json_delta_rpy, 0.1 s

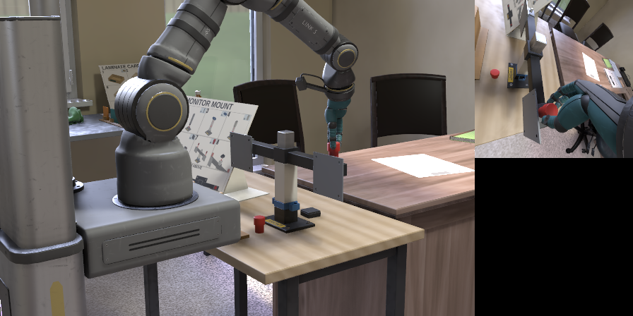R 527 62 229, -16 -15 -98, 71 67 -22, 20, tips 12 23 104, 20 55 105, 4 56 104. Base. Camera -418 -994 514, 53 82 -22, 83 -55 -2

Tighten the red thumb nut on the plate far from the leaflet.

{"arm": {"rotation": {"roll": 0.0, "pitch": 0.0, "yaw": -11.0}, "grip": 0.07, "thumb": {"thumb_x": -0.8, "thumb_y": -3.6, "thumb_z": 2.5}, "index": {"index_x": 0.2, "index_y": 2.1, "index_z": 1.1}, "middle": {"middle_x": 0.1, "middle_y": 1.6, "middle_z": 1.5}}}
